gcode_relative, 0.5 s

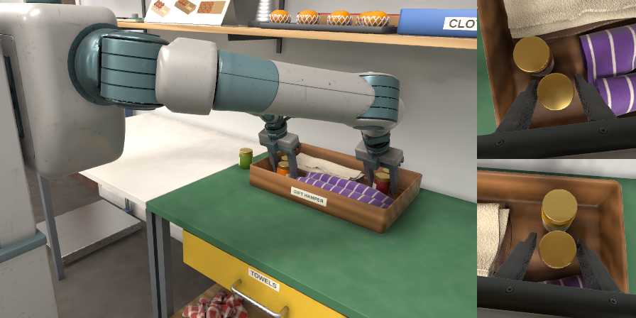R 849 -434 37, 50 -6 -86, -12 -99 0, 66. L 717 -148 38, 37 -3 -93, -7 -100 0, 61. Base. Camera -284 -737 529, 73 58 -36, 63 -78 3

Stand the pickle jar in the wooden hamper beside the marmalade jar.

T1 G91 G1 X-14.0 Y1.6 Z36.9 A0.0 B0.0 C0.0 S69.0
T2 G91 G1 X-9.9 Y1.5 Z36.3 A0.1 B0.1 C0.0 S63.2
